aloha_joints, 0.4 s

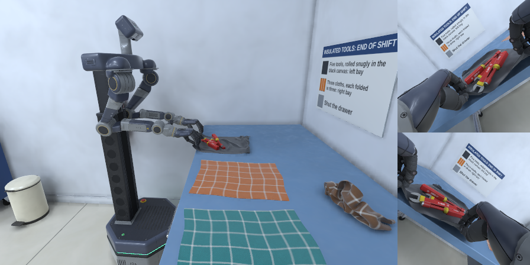R joints 26 -33 -33 112 -10 -14 -7, 422 -89 856, 54 7 -84, 83 7 55, 0, tips 15 46 122, 22 56 125, 4 56 124, -13 52 121, -28 55 110. L joints 25 -33 -30 113 -4 -14 -11, 421 101 856, 54 -6 -84, -83 7 -55, 0, tips 16 -45 122, 22 -56 126, 5 -53 124, -13 -50 121, -27 -52 109. Torso joints 602. Base. Camera 587 -1226 1282, -12 95 -30, 99 12 -4
[0.430, -0.576, -0.517, 1.972, -0.069, -0.241, -0.198, 0.00, 0.016, -0.045, 0.122, 0.022, -0.056, 0.126, 0.005, -0.053, 0.124, -0.013, -0.050, 0.121, -0.027, -0.052, 0.109, 0.462, -0.577, -0.575, 1.959, -0.166, -0.241, -0.128, 0.00, 0.015, 0.046, 0.122, 0.022, 0.056, 0.125, 0.004, 0.056, 0.124, -0.013, 0.052, 0.121, -0.028, 0.055, 0.110, 0.602, 0.000, 0.000, 0.000]

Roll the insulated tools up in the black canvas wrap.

[0.508, -0.540, -0.596, 2.015, -0.102, -0.383, -0.179, 0.00, 0.017, -0.056, 0.117, 0.020, -0.044, 0.121, 0.004, -0.052, 0.123, -0.013, -0.050, 0.121, -0.028, -0.053, 0.109, 0.492, -0.527, -0.631, 2.003, -0.219, -0.387, -0.062, 0.00, 0.017, 0.057, 0.117, 0.021, 0.046, 0.121, 0.004, 0.054, 0.123, -0.013, 0.052, 0.121, -0.028, 0.054, 0.110, 0.602, 0.000, 0.000, 0.000]
